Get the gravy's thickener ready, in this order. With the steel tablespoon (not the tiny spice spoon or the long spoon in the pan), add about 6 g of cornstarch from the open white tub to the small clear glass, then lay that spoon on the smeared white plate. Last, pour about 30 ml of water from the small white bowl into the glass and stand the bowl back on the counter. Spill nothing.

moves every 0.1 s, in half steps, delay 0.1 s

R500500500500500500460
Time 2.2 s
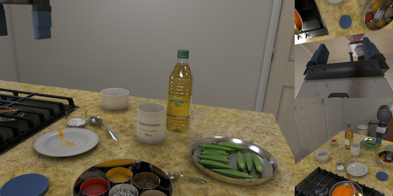C518 R437513383500600500596500471094e438425231

R504504504499504501460
R512510508499510501460
R524522519497522503460
R540532531495536506460
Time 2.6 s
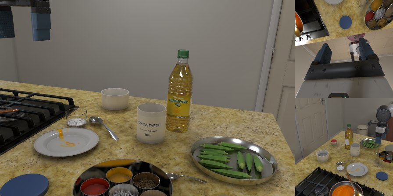C518 R438514384499600499594501466070e438425233

R553544540490546508473
R560550547490552508500
R563552549492556509500
R563554549491556510500
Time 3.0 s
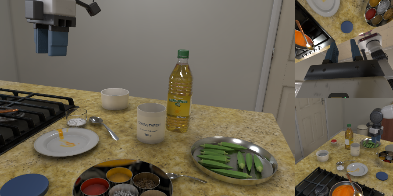C518 R450524393493600494577502436036e440426245

R562552551493556510500
R562554551493556510500
R563552552495558512500
R565554554495558512500
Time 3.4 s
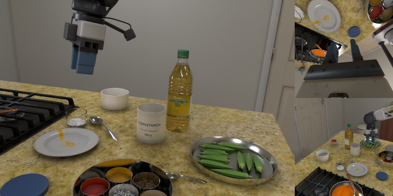C518 R463535404482598494544503410036e445430261

R562552554498556511500
R562552554499556513500
R563552552501556511500
R563552555502556513500
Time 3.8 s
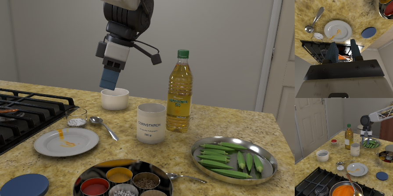C518 R476546415472596502502502400036e452435275

R563552555502556513500
R565554554502558513500
R561548552503554511500
R556546548503550511500
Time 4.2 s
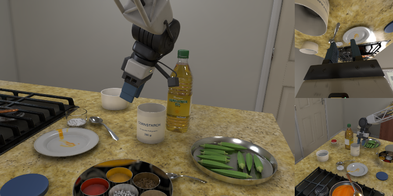C518 R490557427466593515461501408036e460440286

R544534538503538508500
R529522524503524506500
R513510512503514503500
R504506504
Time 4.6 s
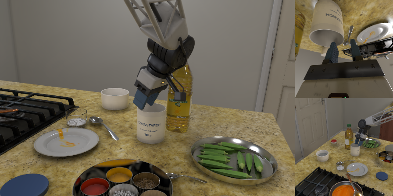C518 R498564434466591525440499420036e466445292

hold
hold
R500512500
R500526500
R500538500
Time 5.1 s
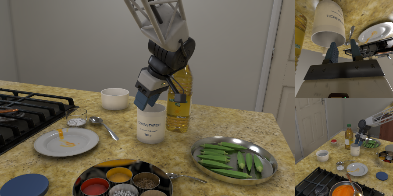C518 R499565434466591526439500421036e466445293

R500542500
R500540500
R500530500
R500514500
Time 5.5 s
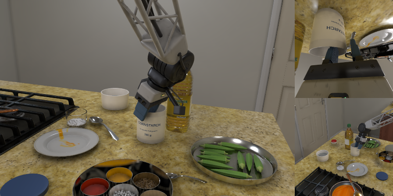C518 R499573434466591526439500421036e468447296

hold
R500500500
R500502500500500500492
hold
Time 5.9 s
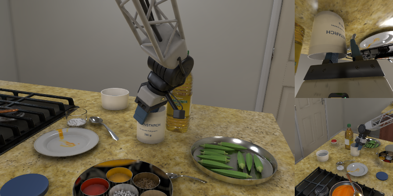C518 R499575434466591526439500421036e468448297

hold
hold
R500498500500500500492
R500500500500500500492
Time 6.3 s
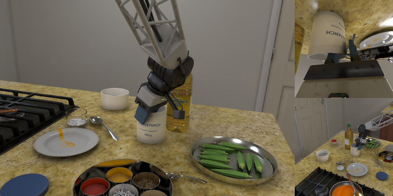C518 R499575434466591526439500421023e468448297

R500500500500500500492
R500500500500500500492
R500500500500500500494
R500500500500500500495
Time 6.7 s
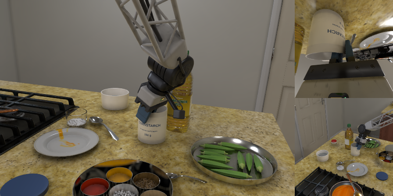C518 R499575434466591526439500421012e468448297

hold
R500500500500500500495
hold
hold
R500488500
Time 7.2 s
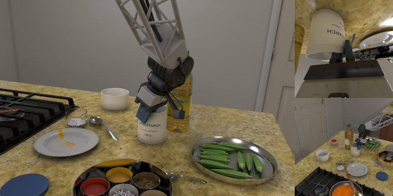C518 R499575434466591526439500421011e468448297

R501476493500500497500
R504472474494500492500
R506476457488500484500
R507484460482500478500
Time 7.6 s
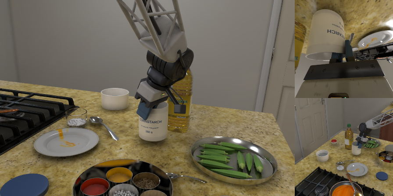C518 R499571431470593523439500421011e467446294

R507490474479500473500
R506494484474500469500
R507494490474500466500
R508496491473500464500
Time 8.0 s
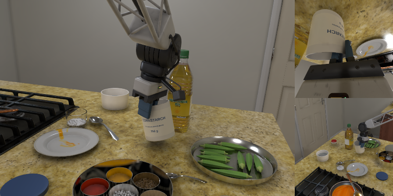C518 R501569425489599508439500421011e463444291

R508494491471500463500
R507494493470500462500
R505494494470500462500
R507494495470500462500
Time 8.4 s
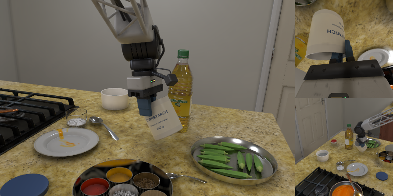C518 R502568423516598488439500421011e459445295

R507494495471500463500
R507494495471500463500
R506492497471500460500
R506492497470500462500
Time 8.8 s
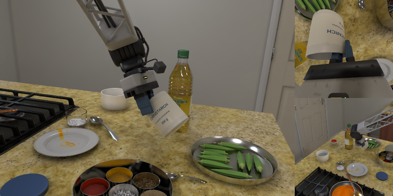C518 R504566422540586469439500421011e456448302

R504492496471500463500
R504492496474500469500
R501496499480500474500
R501496499483500480500
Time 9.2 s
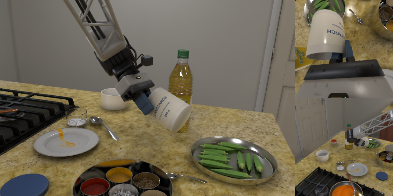C518 R505564421559566454439500421011e454452310

R501494499486500482500
R501496499491500489500
R500500500
hold
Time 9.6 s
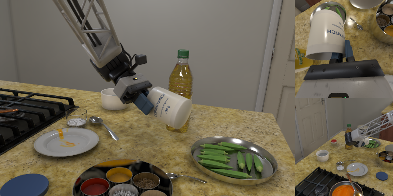C518 R505563421565556449439500421011e452455314

hold
hold
hold
hold
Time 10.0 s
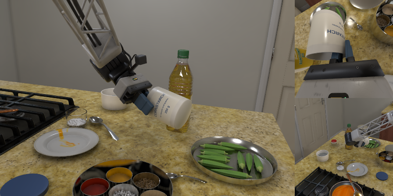C518 R505563421565556449439500421011e452455314

hold
hold
hold
hold
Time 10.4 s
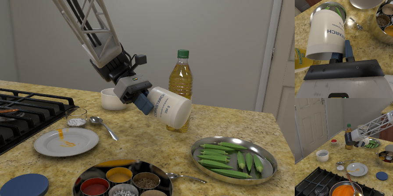C518 R505563421565556449439500421011e452455314

R500502500506500505500
R499504501512500514500
R497504503515500519500
R497506503517500523500
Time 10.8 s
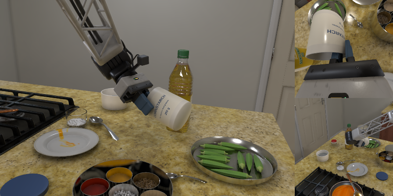C518 R505564421562563453439500421011e453454312

R497508503523500529500
R494508503529500534500
R493508505529500537500
R493508505530500538500
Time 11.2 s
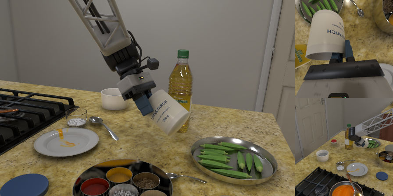C518 R504566422545582465439500421011e455450306

R495508506530500538500
R493508505530500538500
R493506505530500538500
R492506506530500538500
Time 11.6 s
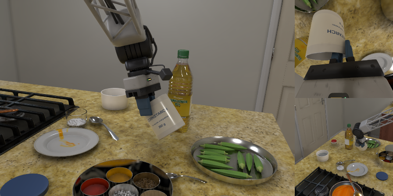C518 R502568423520597484439500421011e458446298

R495506506530500538500
R493506505529500537500
R494508503526500534500
R494508503523500529500
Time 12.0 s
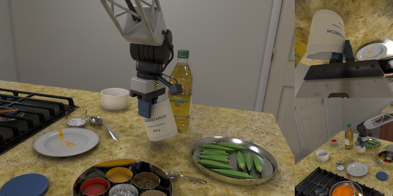C518 R501569425494600505439500421011e461444292

R497508503520500526500
R496508504518500522500
R497512503517500520500
R496516502515500519500
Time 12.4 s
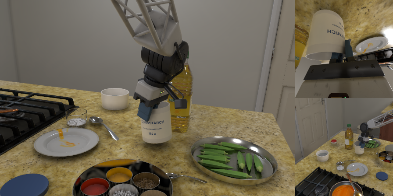C518 R500571425477595519439500421011e464444290

R497522500511500515500
R499522501508500510525
R500514500505500507500
hold
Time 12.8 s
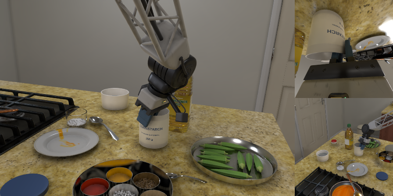C518 R499575426467591526439500421011e467445290

hold
hold
hold
hold
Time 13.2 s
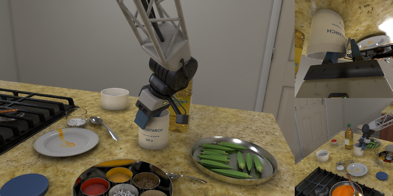C518 R499575426466591526439500421036e467445290

hold
hold
hold
R500490500
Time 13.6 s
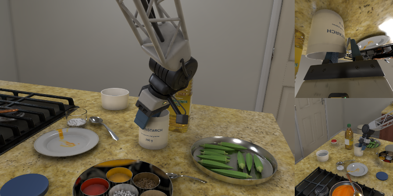C518 R499575426466591526439500421036e467445290

R499474501
R492450506500502500500
R482436514500504500500
R460438532500512500500
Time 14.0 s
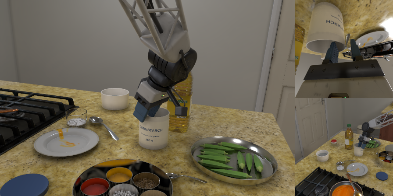C518 R498568426467591526438500422036e466444289

R438460547500520500500
R426498554500522500500
R429532554500522500500
R436562547500520500500
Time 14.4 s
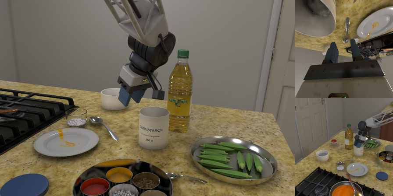C518 R486563436471591530428500431036e460442288

R445574539501518499500
R456578533500514500500
R464570527501512501500
R474552520501508501500
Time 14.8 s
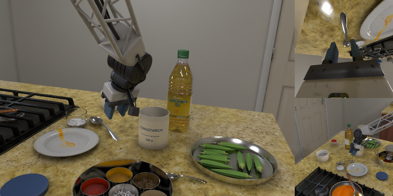C518 R475578444475591533420500440036e457447298

R484530512501506499500
R493512505
hold
R500502500
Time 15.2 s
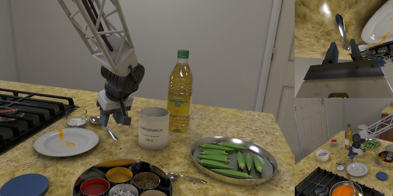C518 R472584447476591535418500443036e456450303

hold
R500500500
hold
R500500500
R500508500
R500518500
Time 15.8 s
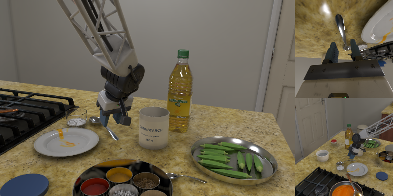C518 R471584447476591535418500443036e456450303

R497530500
R497536500
R499532499
R500522500
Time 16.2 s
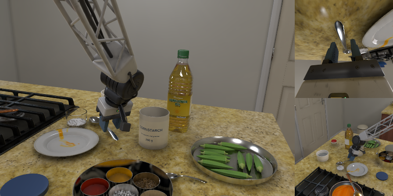C518 R471589447476591535418500443036e457452305

R500510500
R500504500
hold
R500500500500498500464
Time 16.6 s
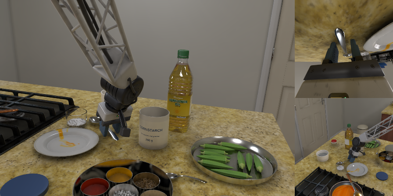C518 R471592447476591535418500443036e457453307

hold
hold
hold
hold
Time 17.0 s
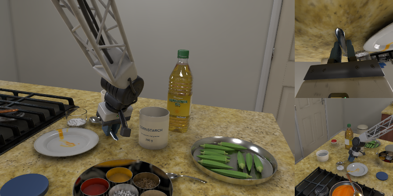C518 R471592447476591535418500442014e457453307

hold
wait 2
R500488500
R500474500
R501448499
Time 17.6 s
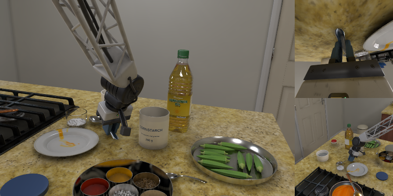C518 R471591446476591535418500442013e457453306

R505428494
R519416479499498499500
R535420459496494499500
R550430442494490497500
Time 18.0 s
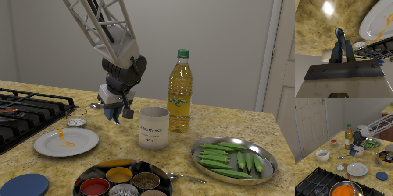C518 R474576443476591534419501441013e456448299

R559444432493490496500
R566452430494488495500
R570456432494488495500
R578462435493488493500
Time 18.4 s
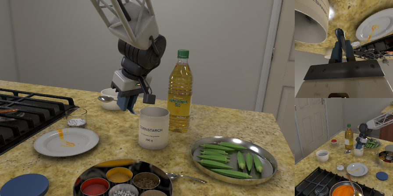C518 R487564429477593528424501435013e458441286

R584466444493488493500
R593474455493488493500
R600480461493486493500
R603486470493486493500
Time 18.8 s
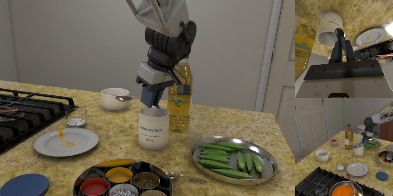C518 R505557418479595522430500429013e462438279

R602492477494488495500
R597496480494490495500
R587494485494490495500
R563496490
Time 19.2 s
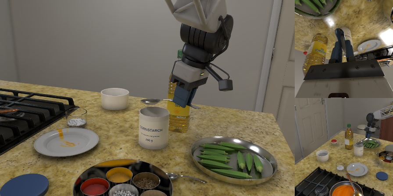C518 R526555413481597516437500423013e469440280

R537500495497496497500
R517498496500498497500
hold
hold
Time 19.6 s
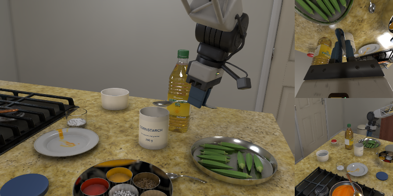C518 R533555412482597514439500421013e472441281

R500500500
hold
R499496501497500494500
R496490504491500489500
R492480506483500480500
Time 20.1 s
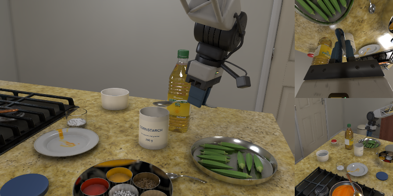C518 R533554412485598512439500421013e472441281

R489474509476500470500
R481470515470500462500
R477472519468500458500
R473478521467500456500
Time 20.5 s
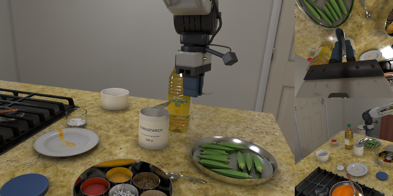C518 R530549414507600494439500421013e468441284

R470484524467500459500
R470496524470500462500
R471508523473500464500
R474526520476500467500
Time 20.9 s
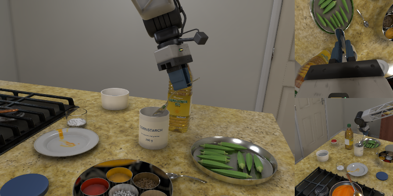C518 R524546419535590473439500421013e463443293

R475542518476500470500
R478550515478500474500
R482546514483500480500
R489542509
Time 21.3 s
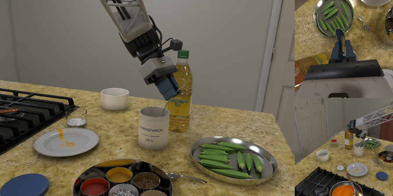C518 R519555423552575459439500421013e460450304

R495538506500500500500
R499528501508500510500
R500520500514500518500e508486488
R499514501518500522500
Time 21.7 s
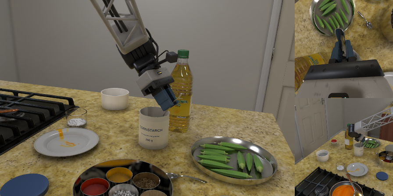C518 R518562424551576460438500421013e460453309

R496518502518500522500
R494514503515500519500
R493514505514500518500
R499508501514500518500
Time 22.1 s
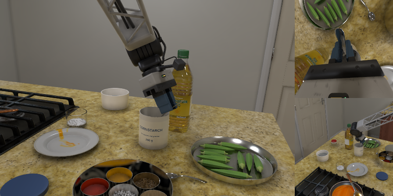C518 R517565424539587470439500421013e461450305

R506500497515498519500
R514494491519500523500
R519490485521500527500
R522492482523500529500
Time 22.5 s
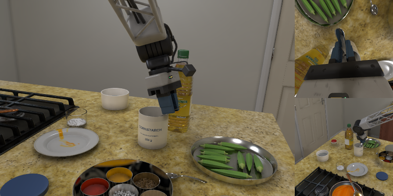C518 R519565423525595481439500421013e463448301

R522496482523500531500
R520500483524500533500
R521502486526500531500
R516508488524500530500
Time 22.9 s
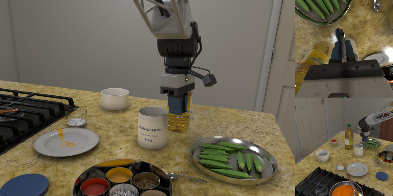C518 R523565419503600498439500421013e468444292

R512508490524500530500
R511510491523500531500
R510510492523500531500
R505504494523500531500
